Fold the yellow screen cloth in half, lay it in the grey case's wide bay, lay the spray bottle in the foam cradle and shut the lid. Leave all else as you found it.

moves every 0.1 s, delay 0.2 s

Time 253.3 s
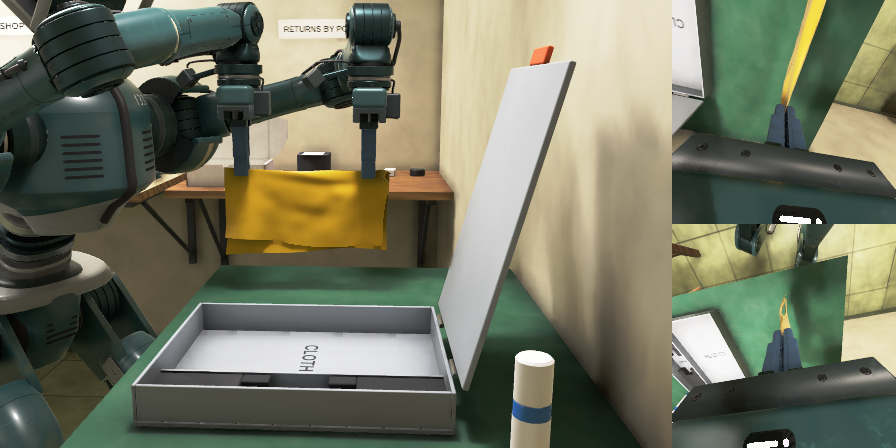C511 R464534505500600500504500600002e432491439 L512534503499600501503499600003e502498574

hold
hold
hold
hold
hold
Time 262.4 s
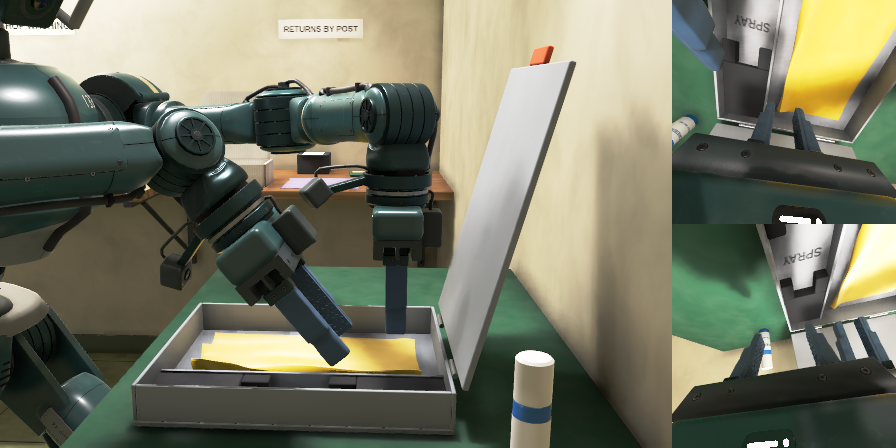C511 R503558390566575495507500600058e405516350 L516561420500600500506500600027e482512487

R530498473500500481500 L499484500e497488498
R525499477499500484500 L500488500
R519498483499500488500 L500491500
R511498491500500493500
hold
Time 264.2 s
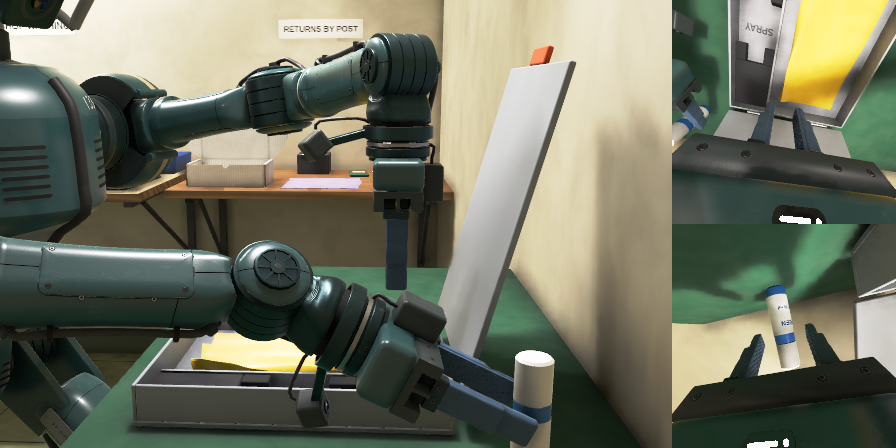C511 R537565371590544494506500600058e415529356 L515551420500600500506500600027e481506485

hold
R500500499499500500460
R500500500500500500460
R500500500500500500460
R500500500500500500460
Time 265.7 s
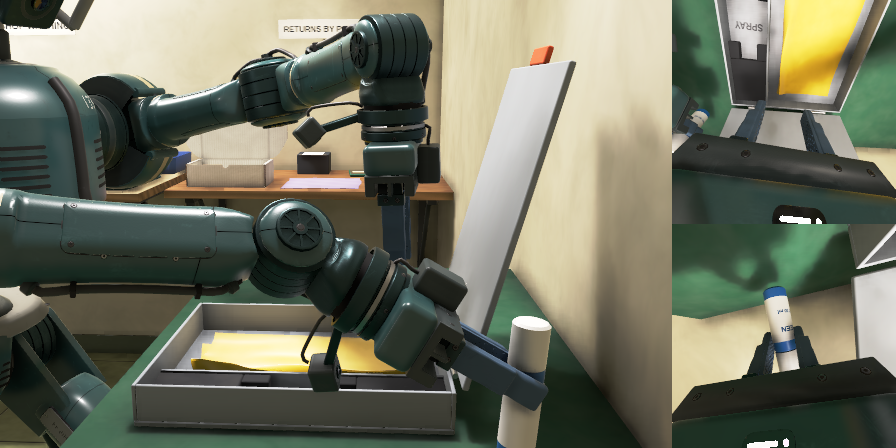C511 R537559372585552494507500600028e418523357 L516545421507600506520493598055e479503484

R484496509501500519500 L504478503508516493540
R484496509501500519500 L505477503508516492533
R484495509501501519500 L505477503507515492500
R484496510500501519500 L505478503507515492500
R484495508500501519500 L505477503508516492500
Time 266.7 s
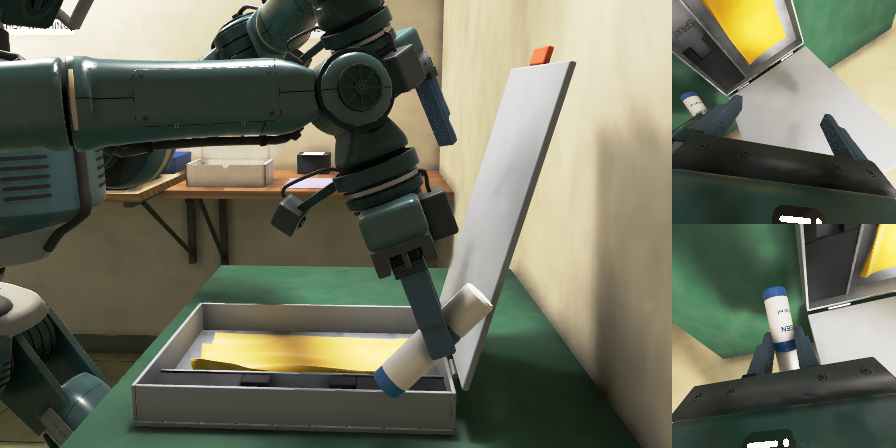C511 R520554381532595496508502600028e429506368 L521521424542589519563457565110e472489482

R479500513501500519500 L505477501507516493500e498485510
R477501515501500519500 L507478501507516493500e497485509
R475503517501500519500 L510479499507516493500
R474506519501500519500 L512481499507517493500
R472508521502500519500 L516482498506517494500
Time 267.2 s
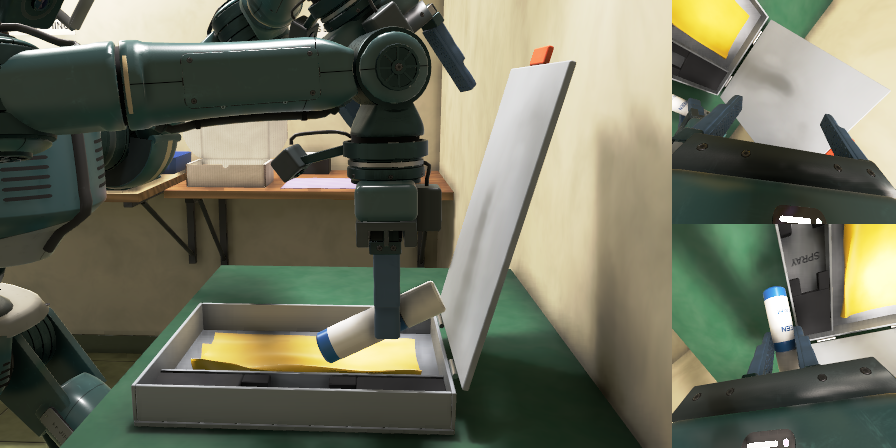C511 R509553389499600498508502600028e436503377 L524509424559579515571440538110e471482486

R471510522502500518500 L519484497505517494500
R471513522502499518500 L522485495505517495500
R473516520502499517500 L524487494505517495500
R482521513502500511500 L521490495504515496500
R492523506501500505500 L515493496503511497500
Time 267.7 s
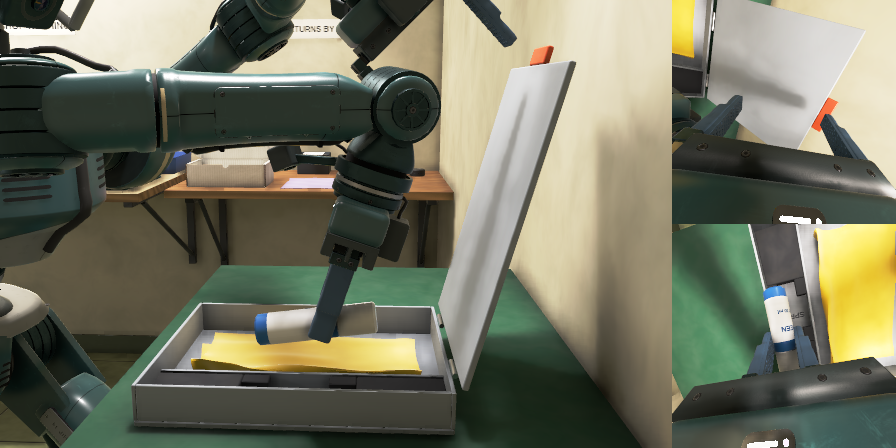C511 R494558400466594502507501600028e440507382 L534500422570572503571430508110e472479490

R498516502 L508495498501506498500
L503498499
hold
hold
R500500499
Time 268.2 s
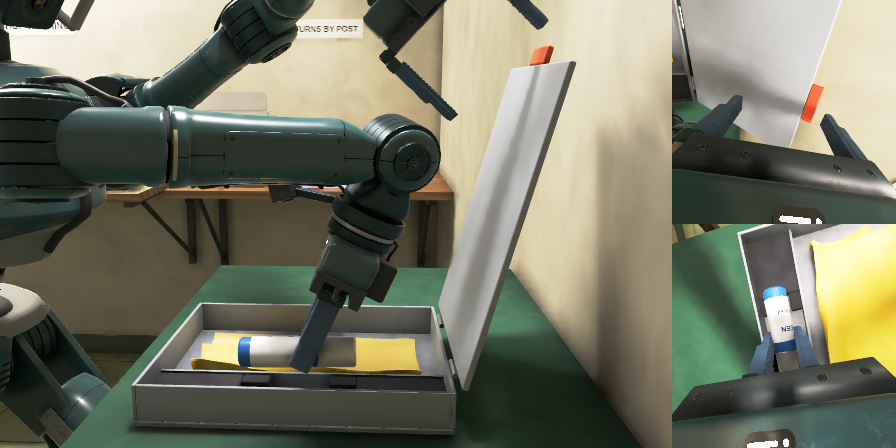C511 R491566403459591503506500600028e441512383 L540497421572569495569428496110e474480491

hold
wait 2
R499509501500500501500
R499517501
R499519501500500501500
R499516500e502506501
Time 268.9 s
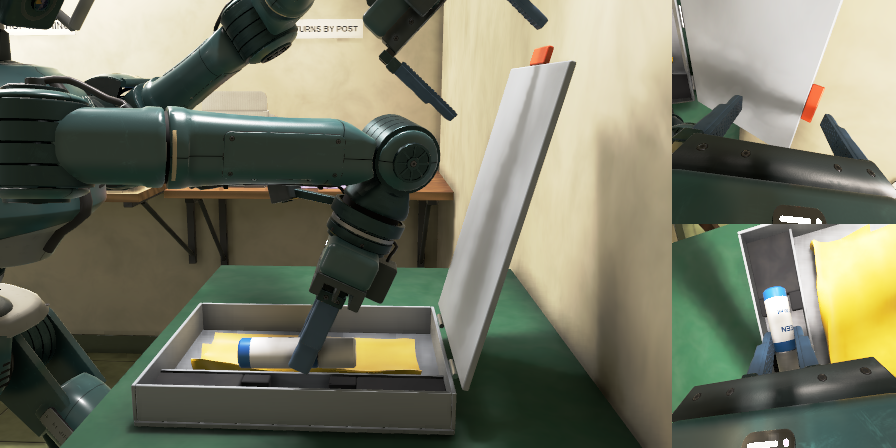C511 R491567403459591503507500600028e441513383 L540497421572569495569427496110e474480491

R500515500e500504501
R500513500
R500508500
R500503500
hold
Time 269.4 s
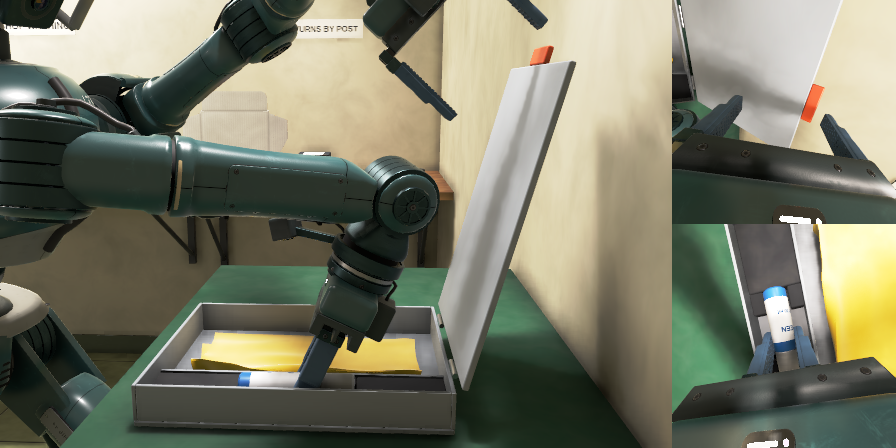C511 R490576403458591503507500600028e441517384 L540497421572569495569427496110e474480491

hold
hold
R500500500500500500515
R500500500500500500507
hold
hold
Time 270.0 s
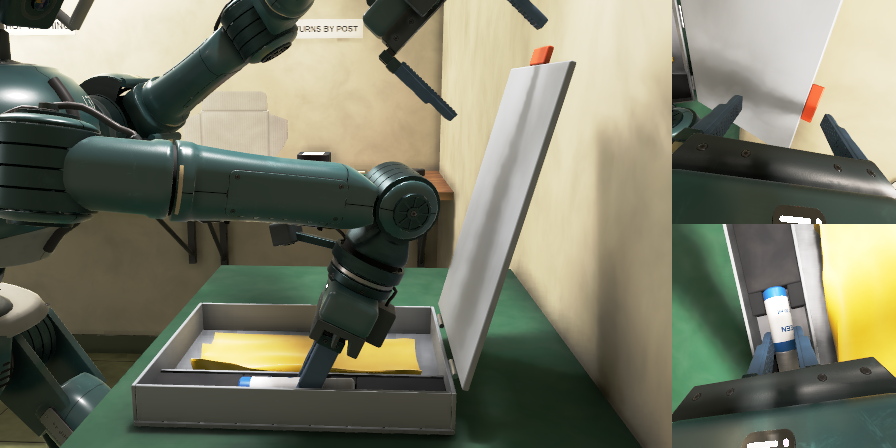C511 R490577403457590503506500600029e441517384 L540497421572569495569427496110e474480491

R500492500
R500478500
R498466496500500498500
R494461488500500496500
R487463476500500493535
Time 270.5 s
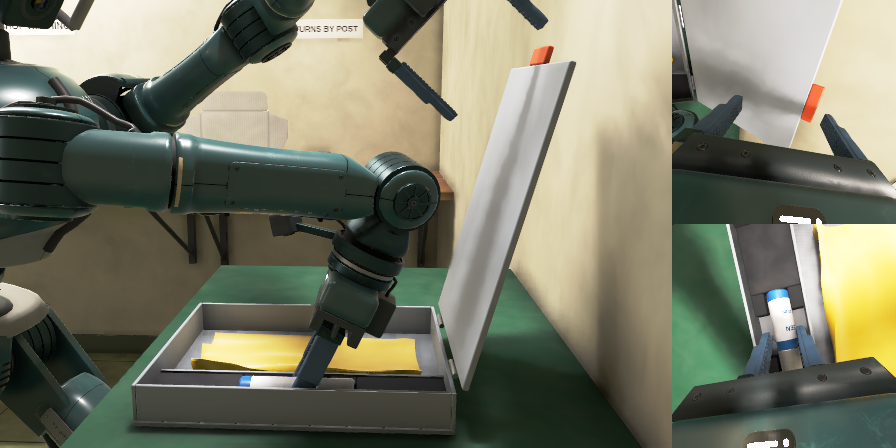C511 R490573403457590503506500600035e441515384 L540497421572569495569427496110e474480491

R481473464499500489500
R477480456499500486500 L503503502
R475483453499500485500 L510507505501500501500
R476483453499500486500e447490461 L516512506
R476483453500500486500 L518516504
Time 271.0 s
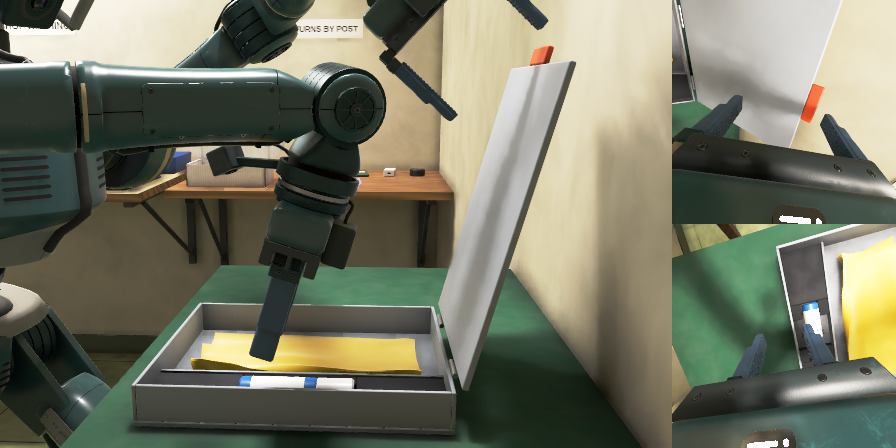C511 R483556389473596501506500600057e426505365 L540498421572569495569427496110e474480491

R478485458500500487500 L517516502
R482488466499500489500 L515514500
R489491478499500493500 L510510499
R495496490 L505505500
hold
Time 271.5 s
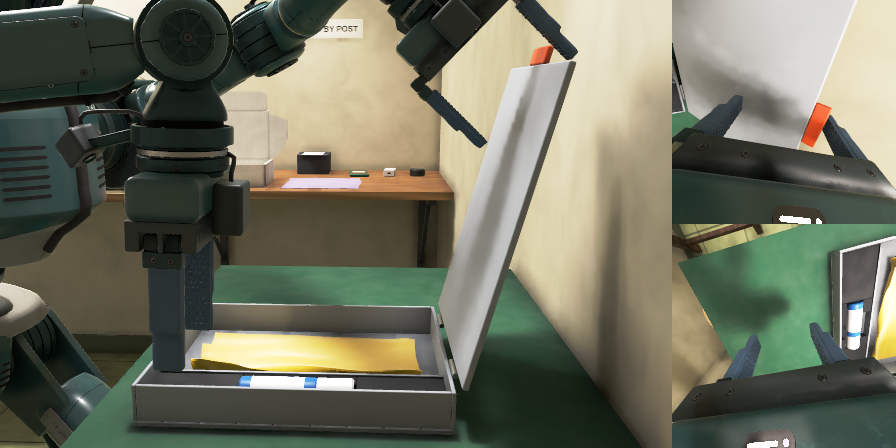C511 R471548366498600500506500600070e400503349 L549505423572570496570428495110e476485490

hold
hold
hold
L494500500499500498500
L488501500499499495500e503490514
L481499501499499492500
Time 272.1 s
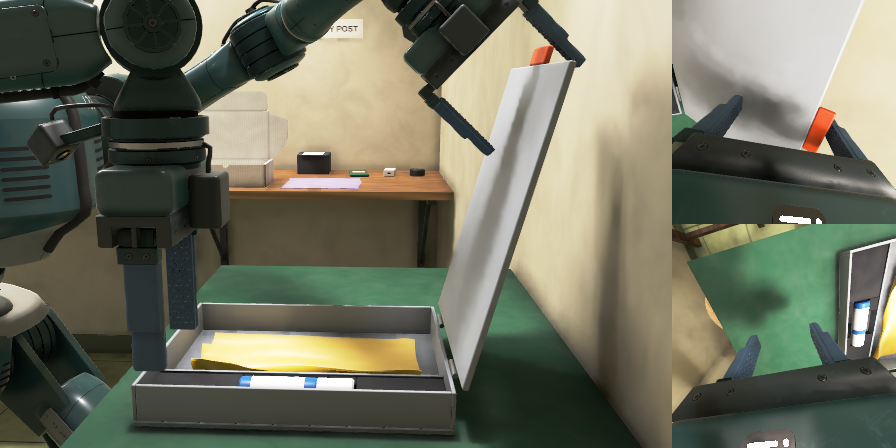C511 R469547364500600500506500600070e397503348 L550506423572570496569428495110e476486490

L475497501499500490500
L468498502499501487500
L462500503499500484500
L458502503500500483500
L459505503500500484500
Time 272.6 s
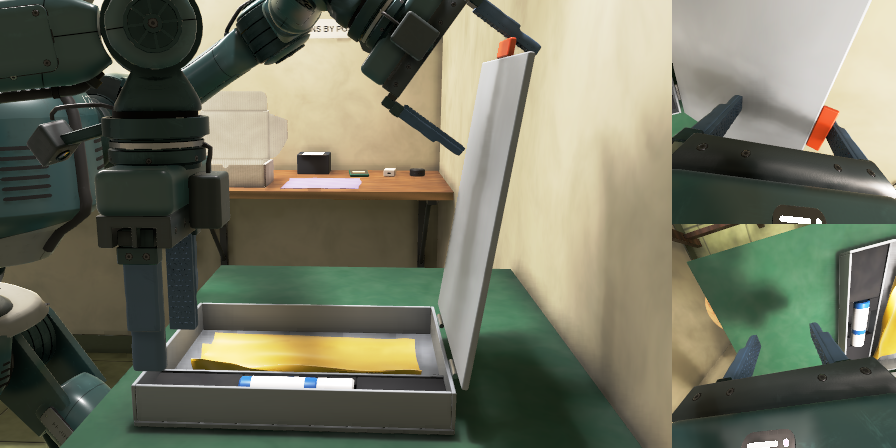C511 R469547364500600500506500600070e397503348 L539504423583556495555417497110e478479499

L459508503499500484500e490489496
L459510503500500486500e488490490
L458506503501500495500
L457500502501500505500
L453499502501500513500
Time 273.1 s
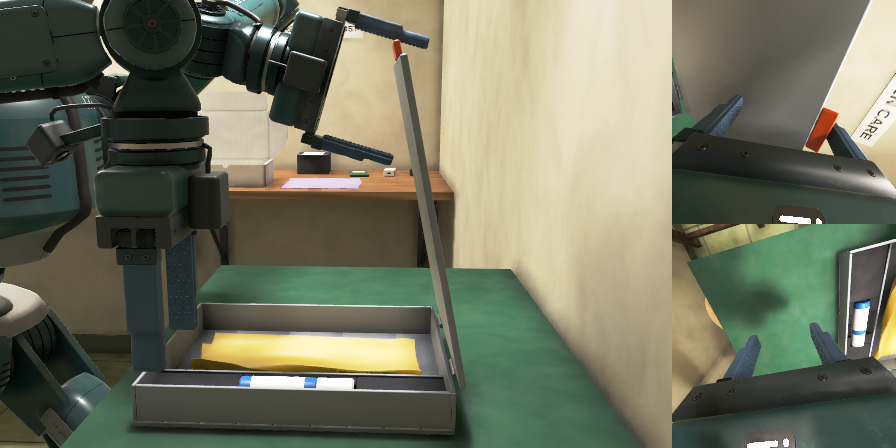C511 R469547364500600500506500600070e397503348 L516504425597525494525403499110e473472500

L448504502501500517500e491492496
L448514503501499518500e486488494
L450523503501499517500e483487492
L454533503502500517500e487493490
L459541502501500516500e497504488
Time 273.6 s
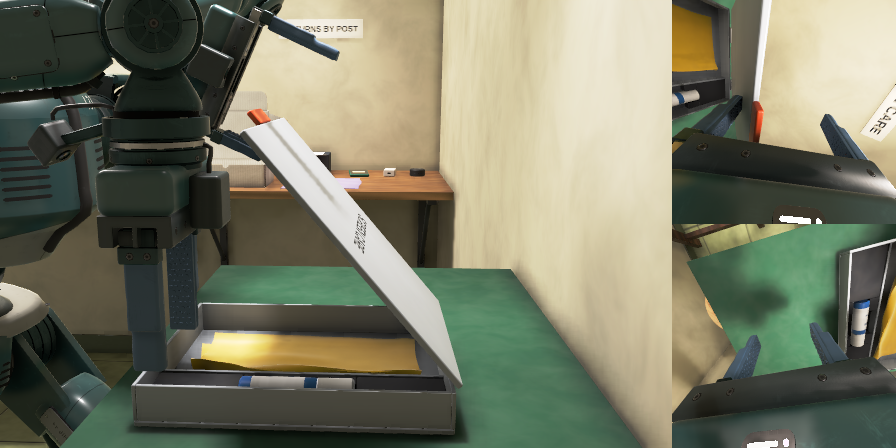C511 R469547364500600500506500600070e397503348 L491507426589545494545410498110e468468498

L466546502501499515500e505513486
L470549502501499515500e509519485
L475552501501500515500e511522487
L481553501501501514500
L487553501501500513500
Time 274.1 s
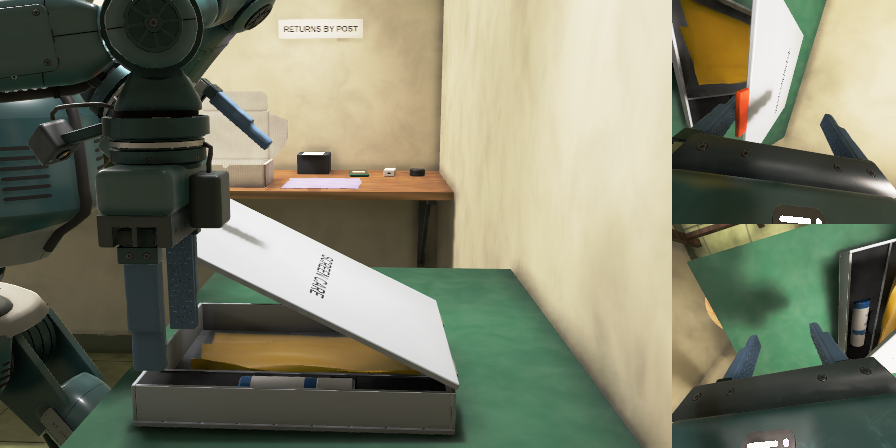C511 R469547364500600500506500600070e397503348 L471529427573568496568426497110e467470492

L490550501501500512500e517533492
L493543500501500510500e516531495
L497534500500500508500e511522498
L499524500500500505500e508515500
L501517500500500504500e506511501
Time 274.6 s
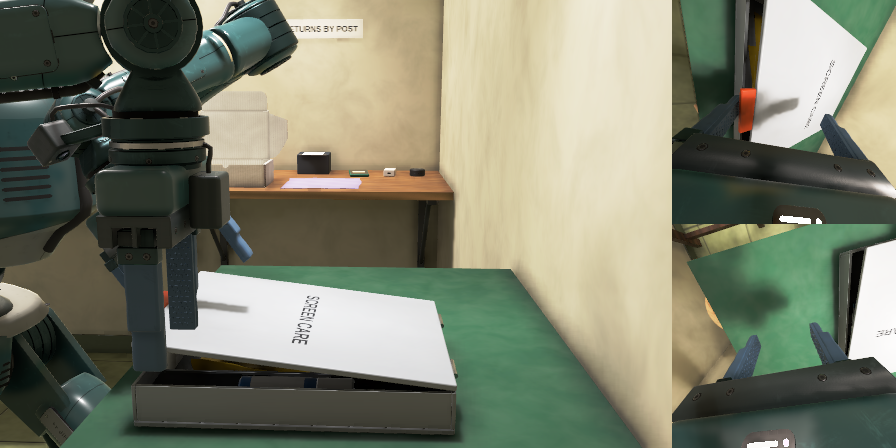C511 R469547364500600500506500600070e397503348 L464556428556583497582444495110e474486487

L501513500500500503500
L501511500500500502500
L499512500
L496511500500500501500
L496507500
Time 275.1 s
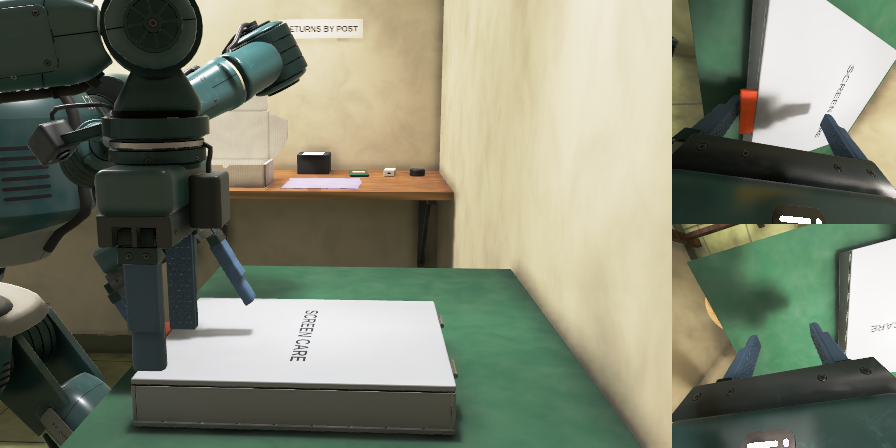C511 R469547364500600500506500600070e397503348 L464566428550586497586450495110e477492486

hold
hold
hold
L494489501
L488477503
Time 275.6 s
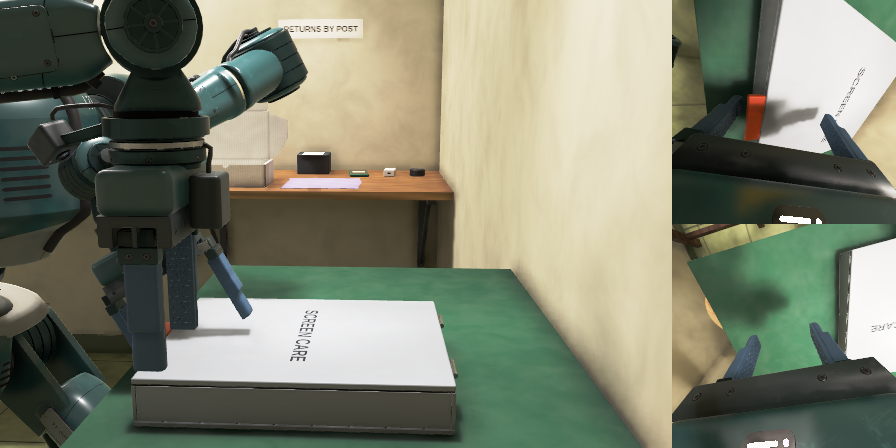C511 R469547364500600500506500600070e397503348 L463569427550587497587450495110e477494485

L487467511
L491463521
L496462530
L499466534e504477532
L500472530
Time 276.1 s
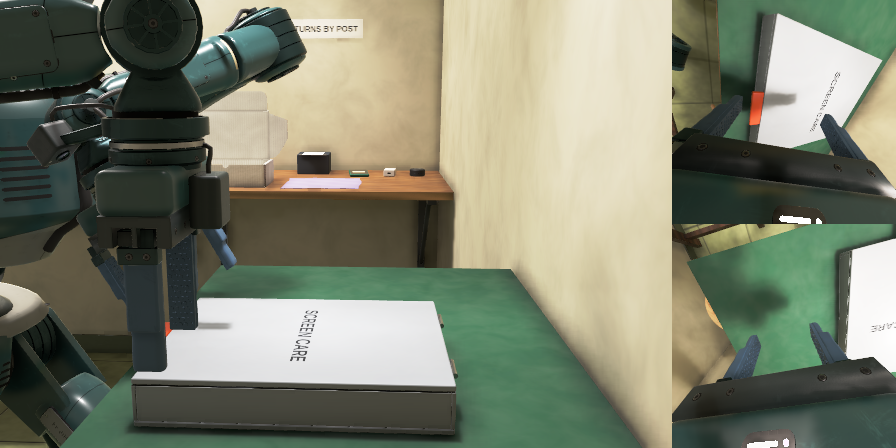C511 R469547364500600500506500600070e397503348 L458554434550587496587450496110e477487490

L500479522
L500489512
hold
hold
hold
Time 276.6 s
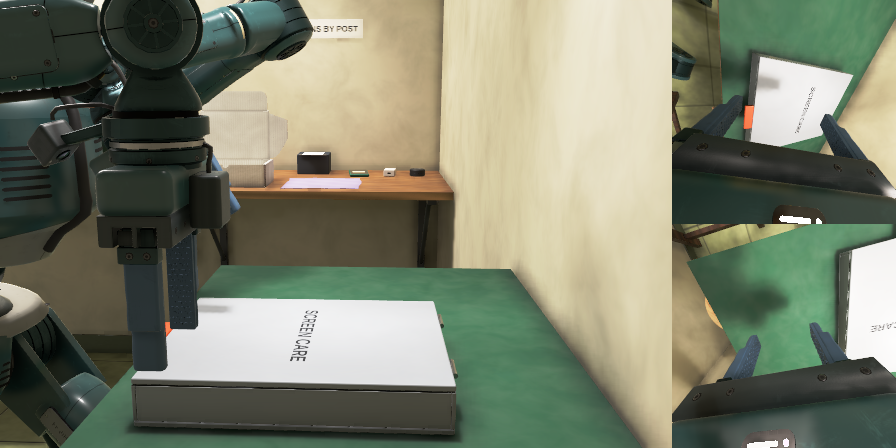C511 R469547364500600500506500600070e397503348 L458543445550587496587450495110e478479503

hold
hold
hold
hold
hold
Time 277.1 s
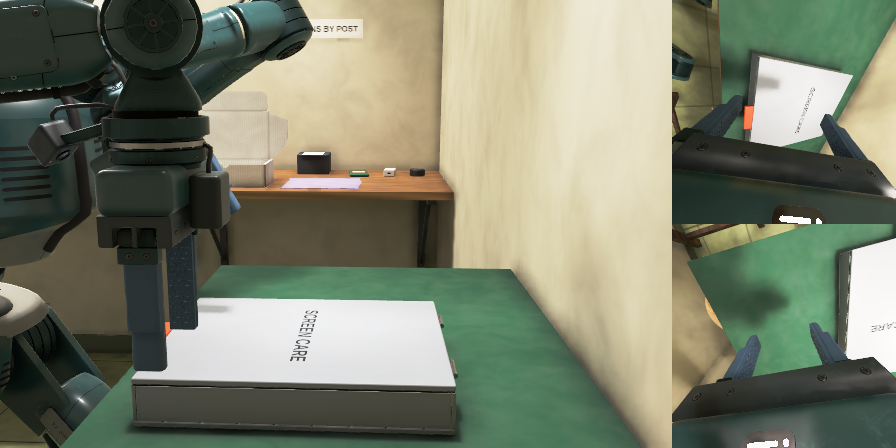C511 R469547364500600500506500600070e397503348 L458543445550587497587450495110e478479503

hold
hold
hold
hold
hold
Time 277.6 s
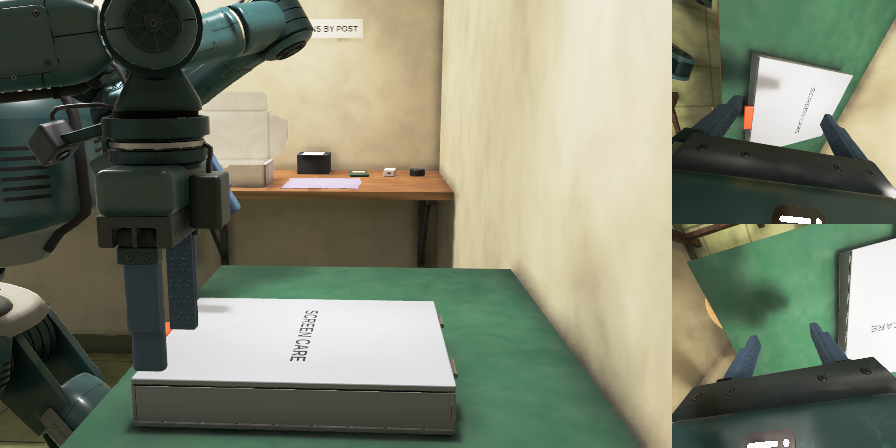C511 R469547364500600500506500600070e397503348 L458543445550587497587450495110e478479503

done
